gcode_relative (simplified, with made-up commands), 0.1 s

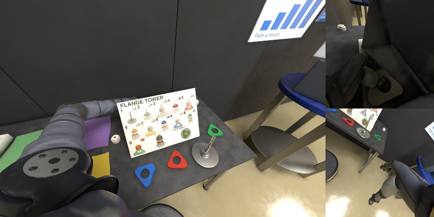R 282 -488 200, 0 0 -100, 77 64 0, 96, tips 15 -12 123, 21 106 124, 4 106 125, -13 107 122, -28 104 102. L 476 291 17, -44 -48 -76, -76 65 3, 13, tips 15 -27 124, 16 -65 126, 6 -44 64, -10 -41 57, -22 -41 52. Base. Head 30 42. Camera 122 41 587, 64 37 -67, 50 -87 0

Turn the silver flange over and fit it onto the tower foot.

T2 G91 G1 X1.2 Y0.8 Z0.0 A0.0 B0.0 C0.0 S0.0
